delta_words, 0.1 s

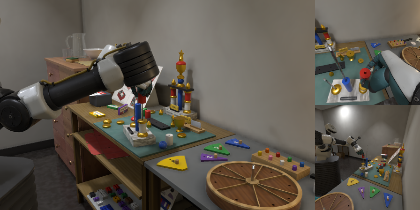R -61 263 1120, 0 86 51, 100 0 -1, 15, tips 15 25 124, 15 66 125, 7 45 63, -10 42 56, -22 42 51. Base. Camera 1210, 0 27 96, 100 0 0

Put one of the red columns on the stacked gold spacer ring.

R down 29 tipaway 0 close 15t502517496i502484495m500500500r500500500l500500500 B500500500
